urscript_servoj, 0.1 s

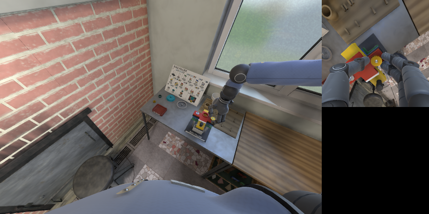R joints 105 58 -122 124 -69 -5 -44, 591 -357 1013, 0 0 -100, -96 -29 0, 30, tips 0 -27 177, 15 26 179, -15 26 178. Torso joints 860. Base. Head 2 50. Camera 133 -5 1672, 64 3 -77, 4 -100 -1
servoj([1.8255, 1.0180, -2.1340, 2.1623, -1.2112, -0.0825, -0.7710])
rq_move(204)
set_thumb([0.000, -0.027, 0.177])
set_index([0.015, 0.026, 0.179])
set_middle([-0.015, 0.026, 0.178])
set_torso([0.860])
set_base([0.000, 0.000, 0.0000])
set_head([0.0357, 0.8728])

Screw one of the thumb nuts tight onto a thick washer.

servoj([1.8486, 1.0106, -2.1612, 2.1727, -1.1988, -0.0895, -1.1865])
set_thumb([0.000, -0.027, 0.176])
set_torso([0.859])
